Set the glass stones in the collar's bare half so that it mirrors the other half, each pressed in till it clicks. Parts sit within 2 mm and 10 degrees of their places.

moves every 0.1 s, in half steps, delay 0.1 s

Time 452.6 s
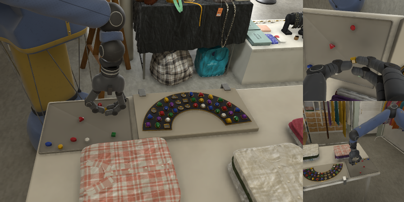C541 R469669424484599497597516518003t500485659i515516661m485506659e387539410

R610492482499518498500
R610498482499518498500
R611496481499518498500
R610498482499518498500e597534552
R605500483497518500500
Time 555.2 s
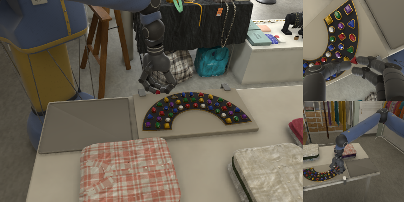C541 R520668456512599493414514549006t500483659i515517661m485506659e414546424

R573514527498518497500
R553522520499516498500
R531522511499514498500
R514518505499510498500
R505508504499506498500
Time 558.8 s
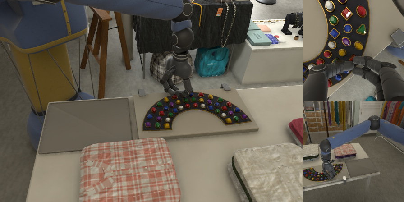C541 R533676461500600500424500565000t500490657i515507659m485507660e431557435

R501526502t500508496i500494497m500493496
R501532502t500506498i500496499
R500538503
Rt500504500i500496501
R498534504
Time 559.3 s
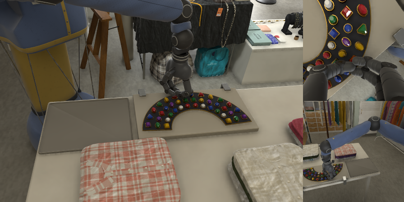C541 R533678460501600499424501565000t500493653i515506655m485504657e432559435

R498518504e503506500
R498498504
R500482503
R500468503
R498458504t500504498i500496499
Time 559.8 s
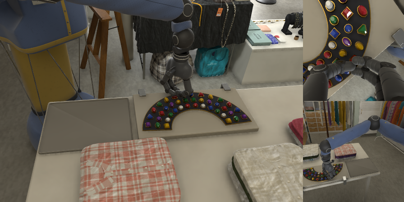C541 R533675460500600500424500565000t500493656i515505657m485504658e431556436

R496462505t500505498
R498478504
hold
hold
hold
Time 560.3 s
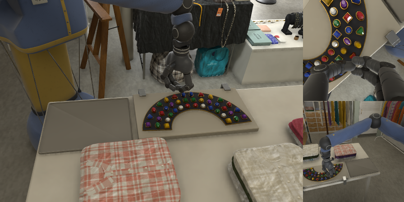C541 R533670461500600500424500565000t500494656i515505658m485504659e430553436

Rt500503498i500497499m500496498
R498496501500502500500t500501500i500499500m500499499
R497494502500508500500t500491501i500509501m500509500
R493490508500514500500t500480503i500519502m500516501
R490486510498520501500t500478503i500517501m500520501e498496501
R488482511498526501500i500516501m500517501e498480507
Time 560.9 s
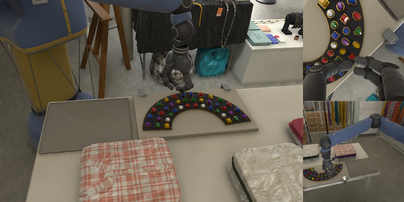C541 R531669461500600500430500572018t500478658i515519660m485517659e429552435

R485480514500532500500e494476505
R482478513500536500500
R484478512500536500500e491492494
R485478514500536500500e494480502
R485476514500536500500e492476503
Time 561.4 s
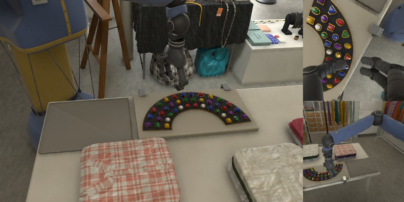C541 R527664464501600500456500590035t500470659i515527660m485528660e426546435

R481476515500534500500t500500499e490488497
R482478513501534502500e491500492
R482480513501536502500e494498495
R485478514500536500500e492480503
R484478515498536501500e492476506
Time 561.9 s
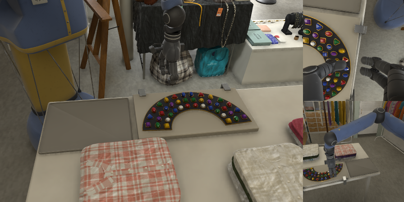C541 R523659467500600500487500599035t500470658i515528660m485528660e423542434

R484474515500536500500e492486499
R485478514500532500500
R487484510500528500500e493494498
R490488507501522502500e498486507
R492488506500516500500e497480510
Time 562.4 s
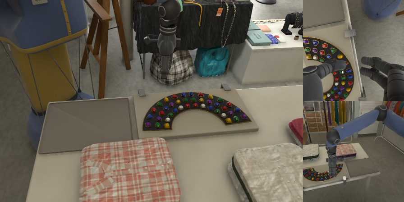C541 R519654469500600500514500599035t500470658i515528660m485528660e420537434

R495490506500508500500e500486507
hold
hold
hold
hold
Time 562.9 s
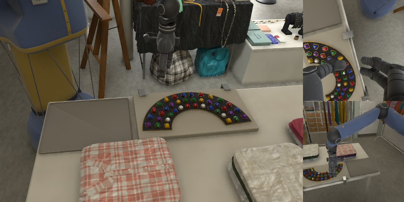C541 R519653470500600500518500598035t500470658i515528660m485528660e419535434

hold
hold
hold
hold
hold
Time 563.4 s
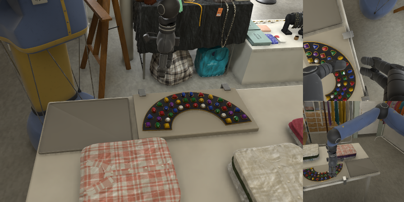C541 R519653470500600500518500598035t500470658i515528660m485528660e419535434

hold
hold
hold
hold
hold
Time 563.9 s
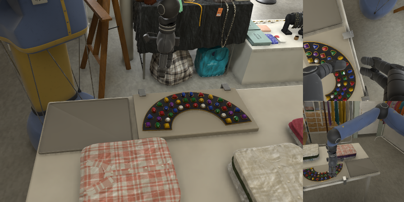C541 R519653470500600500518500598035t500470658i515528660m485528660e419535434

done
